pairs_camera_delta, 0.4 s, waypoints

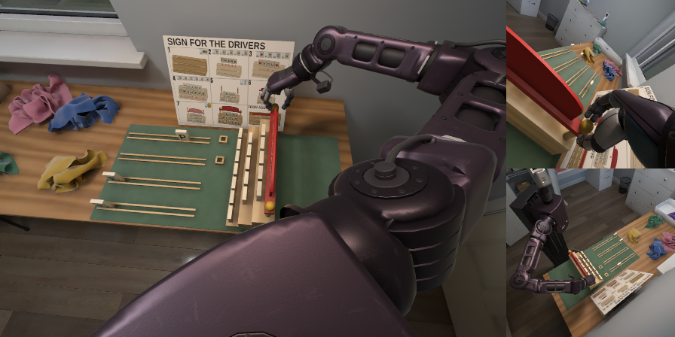R 68 -181 581, 0 44 90, -100 -7 4, 28, tips 13 19 105, 20 59 105, 5 60 105, -8 34 55, -18 32 50. Base. Head -32 64. Camera 656, 0 -44 -90

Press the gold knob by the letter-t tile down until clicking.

position x=-4 y=-10 z=-13 thumb thumb_x=+0 thumb_y=-1 thumb_z=+0 index index_x=+0 index_y=+1 index_z=+0 middle middle_x=+0 middle_y=-1 middle_z=+0 ring ring_x=+0 ring_y=-1 ring_z=-1 little little_x=+0 little_y=+0 little_z=+0 | base forward=+0 left=+0 turn_left=+0.0
